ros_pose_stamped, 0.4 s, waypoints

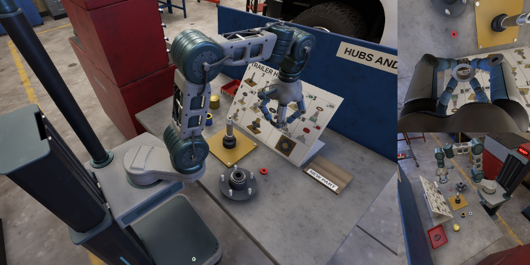R 516 -194 222, 1 -1 -100, 80 60 0, 48, tips 0 -34 156, 34 0 157, 0 33 157, -33 0 157. Base. Camera -17 -520 742, 37 61 -70, 81 -58 -8
pose: {position: {x: 0.5158, y: -0.1941, z: 0.2215}, orientation: {x: 0.448, y: 0.894, z: -0.001, w: 0.006}}
gripper: {position: 0.0480}
thumb: {thumb_x: 0.0000, thumb_y: -0.0335, thumb_z: 0.1562}
index: {index_x: 0.0338, index_y: 0.0000, index_z: 0.1567}
middle: {middle_x: 0.0000, middle_y: 0.0334, middle_z: 0.1567}
ring: {ring_x: -0.0333, ring_y: 0.0000, ring_z: 0.1567}
base: {forward: 0.0000, left: 0.0000, turn_left: 0.000}

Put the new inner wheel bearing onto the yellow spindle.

pose: {position: {x: 0.4360, y: -0.0525, z: 0.2209}, orientation: {x: 0.446, y: 0.895, z: 0.000, w: 0.002}}
gripper: {position: 0.0330}
thumb: {thumb_x: 0.0000, thumb_y: -0.0208, thumb_z: 0.1514}
index: {index_x: 0.0125, index_y: 0.0000, index_z: 0.1479}
middle: {middle_x: 0.0000, middle_y: 0.0121, middle_z: 0.1479}
ring: {ring_x: -0.0120, ring_y: 0.0000, ring_z: 0.1479}
